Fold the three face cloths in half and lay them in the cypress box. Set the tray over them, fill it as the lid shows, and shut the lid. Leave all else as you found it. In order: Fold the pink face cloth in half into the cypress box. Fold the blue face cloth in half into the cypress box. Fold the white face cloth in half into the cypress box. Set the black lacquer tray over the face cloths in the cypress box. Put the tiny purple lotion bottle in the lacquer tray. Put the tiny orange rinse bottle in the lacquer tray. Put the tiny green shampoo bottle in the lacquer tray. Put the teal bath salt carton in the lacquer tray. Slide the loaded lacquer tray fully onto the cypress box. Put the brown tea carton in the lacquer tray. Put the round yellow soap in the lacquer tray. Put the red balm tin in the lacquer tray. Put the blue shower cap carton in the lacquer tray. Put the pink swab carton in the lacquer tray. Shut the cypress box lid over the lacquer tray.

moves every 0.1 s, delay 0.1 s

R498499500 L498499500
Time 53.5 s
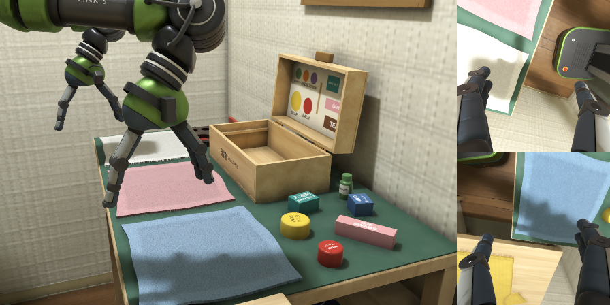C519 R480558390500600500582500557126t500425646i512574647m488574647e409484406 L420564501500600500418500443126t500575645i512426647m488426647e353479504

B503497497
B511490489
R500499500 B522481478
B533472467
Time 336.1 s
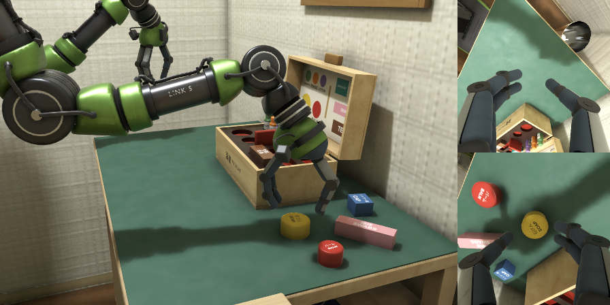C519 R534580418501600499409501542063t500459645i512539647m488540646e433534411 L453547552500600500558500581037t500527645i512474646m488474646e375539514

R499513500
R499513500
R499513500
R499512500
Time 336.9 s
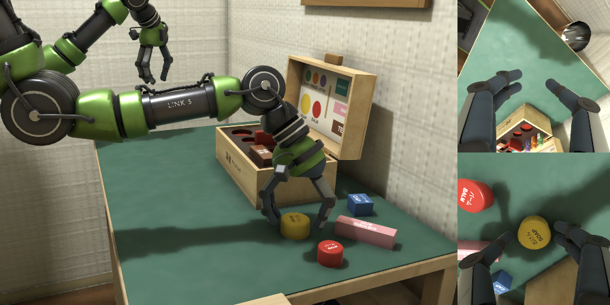C519 R534588419501600499409501542063t500459645i512539647m488540646e432534411 L453547552500600500558500581037t500527645i512474646m488474646e375539514

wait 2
Rt500504500i500496500m500496500
Rt500505500i500495500m500495500
Rt500505500i500495500
Rt500505500i500495500m500495500
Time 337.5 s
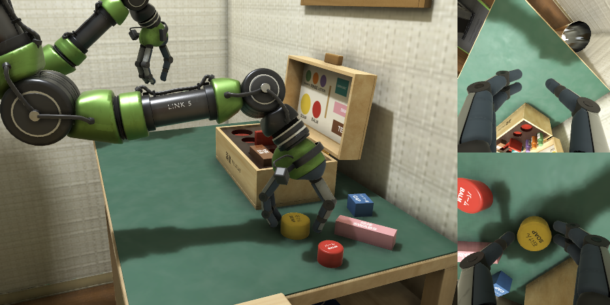C519 R534589419501600499409501542058t500462645i512537647m488537646e432534411 L453547552500600500558500581037t500527645i512474646m488474646e375539514

Rt500505500i500495500m500495500
Rt500505500i500495500m500495500
Rt500505500i500495500m500495500
Rt500500501i500495500m500499500
Rt500502500i500498500m500499500
Rt500506498i500496499m500496499
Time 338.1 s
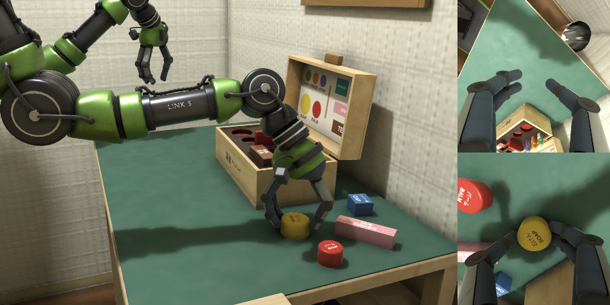C519 R534589419501600499409501542046t500467646i512530647m488531647e432534411 L453547552500600500558500581037t500527645i512474646m488474646e375539514

Rt500510497i500494498m500494499
hold
Rt500509498i500492498m500493499
hold
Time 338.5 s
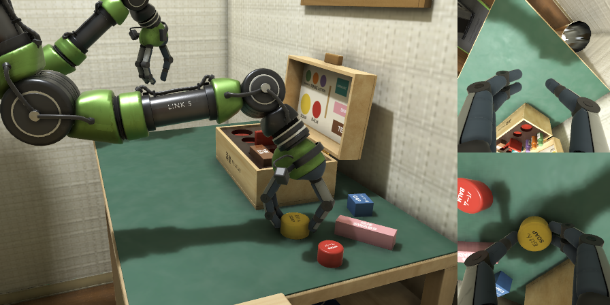C519 R534589419501600499409501542044t500469645i512530647m488531646e432534411 L453547552500600500558500581037t500527645i512474646m488474646e375539514

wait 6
R499495499
R498489499
R498484499
R497480499
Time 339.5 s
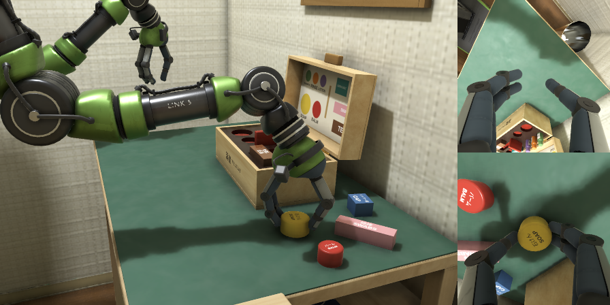C519 R534587418501600499409501542044t500470645i512530647m488531646e432534411 L454547552500600500558500581037t500527645i512474646m488474646e375539514

R496478499
R496476499
R495475500500499500500
R493474500
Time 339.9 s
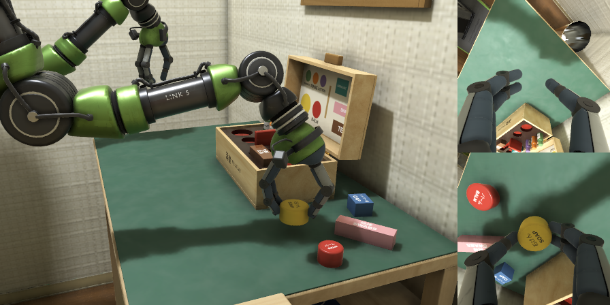C519 R533580418501600499409501542044t500470645i512530647m488531646e431535411 L453547552500600500558500581037t500527645i512474646m488474646e375539514

R489471502500498500500
R486470504500498500500
R483468507500497500500
R482469510
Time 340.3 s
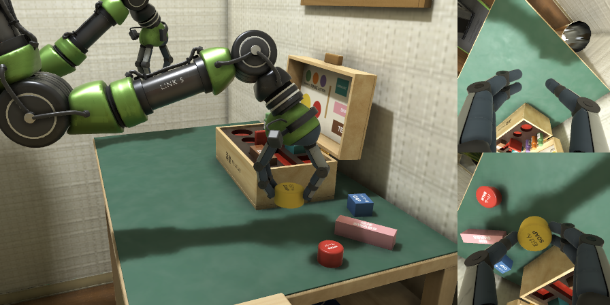C519 R530572419501600499408502540044t500470645i512530647m488531646e430535411 L453547552500600500558500581037t500527645i512474646m488474646e375539514

R481471513500497500500
R482475516500497500500
R483480519500497500500
R485484523500496500500
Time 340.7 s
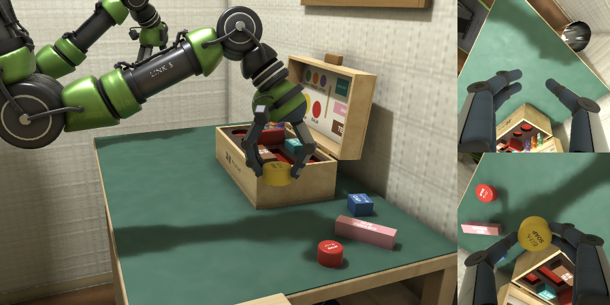C519 R525564423502600499407502537044t500470645i512530647m488531646e428536412 L453547552500600500558500581037t500527645i512474646m488474646e375539514

R485487526500496500500
R485488531500496500500
R483489535500496500500
R483490538500496500500
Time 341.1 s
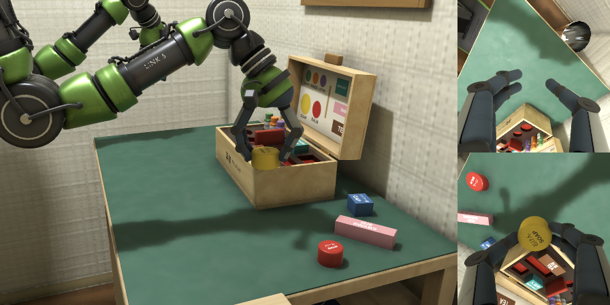C519 R520559432502600499406502533044t500470645i512530647m488531646e426536414 L453547552500600500558500581037t500527645i512474646m488474646e375539514

R482491541500496500500
R482492542500496500500
R482494543500496500500
R482495543500495501500
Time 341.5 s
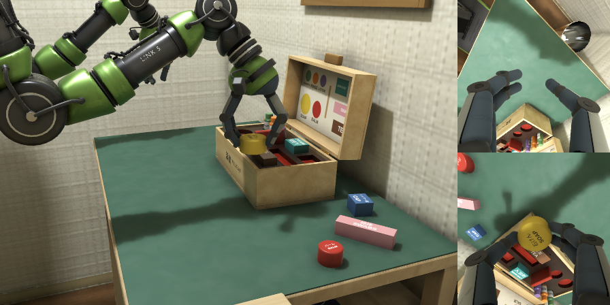C519 R515557445502600499404502529044t500470645i512530647m488531646e425536417 L453547552500600500558500581037t500527645i512474646m488474646e375539514

R483497543501495501500
R484498543501495500500
R486499542501496500500
R487499542500496500500
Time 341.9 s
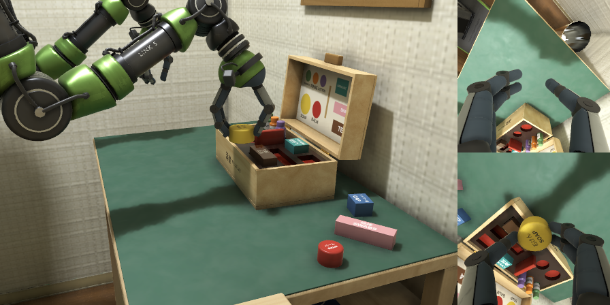C519 R511557457502600499403502524044t500470645i512530647m488531646e424536420 L453547552500600500558500581037t500527645i512474646m488474646e375539514

R488499542500496500500
R490499543500496500500
R492499543501496500500
R493500542501496500500
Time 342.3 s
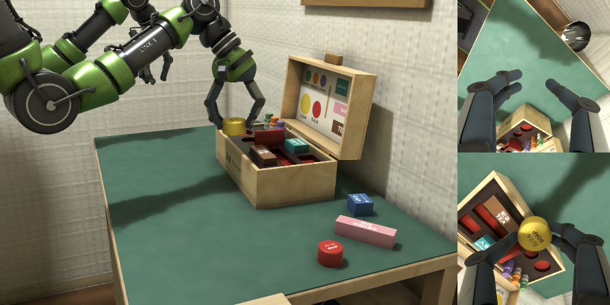C519 R507557470502600499402502520044t500470645i512530647m488531646e425535425 L453547552500600500558500581037t500527645i512474646m488474646e375539514

R494500540501496500500
R495500539500496500500
R496500537500496500500
R498500535500496500500
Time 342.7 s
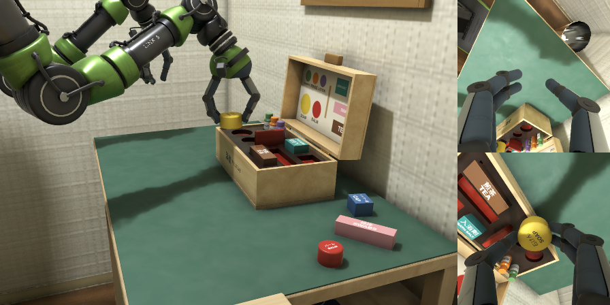C519 R506557483502600500401502516044t500470645i512530647m488531646e427533431 L453547552500600500558500581037t500527645i512474646m488474646e375539514

R501501535500496500500
R504502534
R508503534501497500500
R510505533501497500500
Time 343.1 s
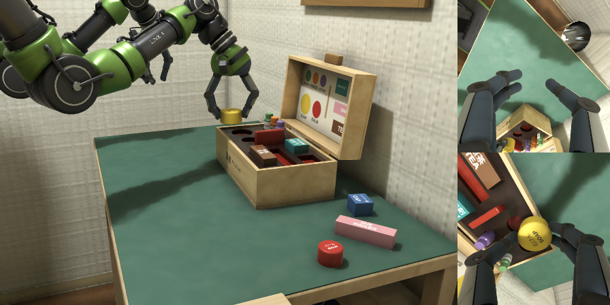C519 R506558494502600499401502512044t500470645i512530647m488531646e430530437 L453547552500600500558500581037t500527645i512474646m488474646e375539514

R512506531501497500500
R512508527
R511509521500498500500t500508499m500492498
R509509516501498500500
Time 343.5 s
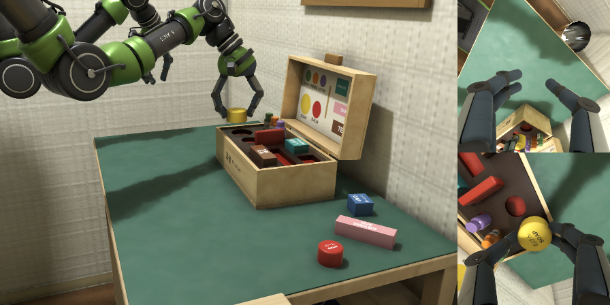C519 R510560503501600500400501510044t500470645i512530647m488531646e434525443 L453547552500600500558500581037t500527645i512474646m488474646e375539514

R507511511
R505514507
R504516504
R503515502
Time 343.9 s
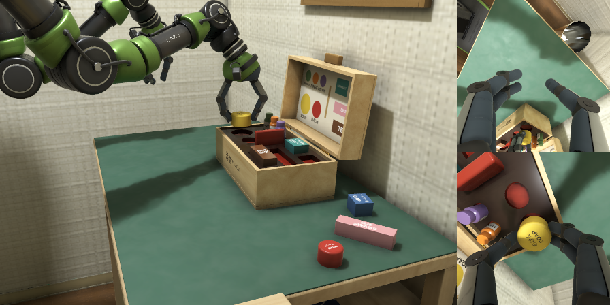C519 R513564507501600500400501508044t500469645i512530646m488530646e436523446 L453547552500600500558500581037t500527645i512474646m488474646e375539514

R501511500
R500506499
hold
hold
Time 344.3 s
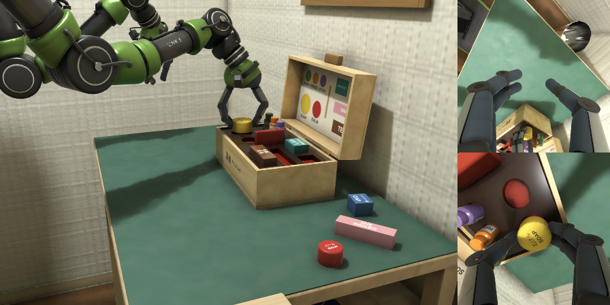C519 R513568508501600500400501508044t500469645i512530646m488530646e437523446 L453547552500600500558500581037t500527645i512474646m488474646e375539514

hold
hold
hold
R500499499
R500499498
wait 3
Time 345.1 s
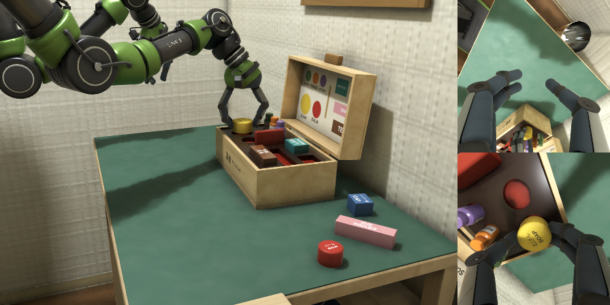C519 R513568507501600500400501508044t500469645i512530646m488530646e437523446 L453547552500600500558500581037t500527645i512474646m488474646e375539514

hold
R499499499
R499500499
R498500499
R498501499
R499501499
R499502499
R499503499
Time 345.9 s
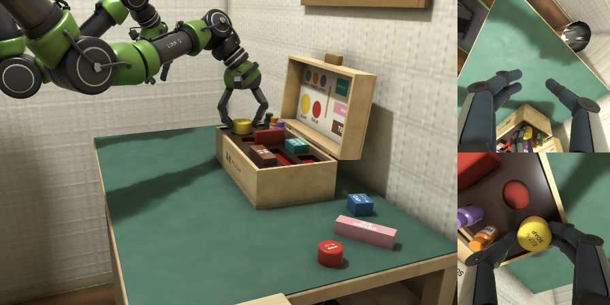C519 R513568507501600500400501508044t500469645i512530646m488530646e436523445 L453547552500600500558500581037t500527645i512474646m488474646e375539514

R499504499
R499504499
R499504499
R499503499
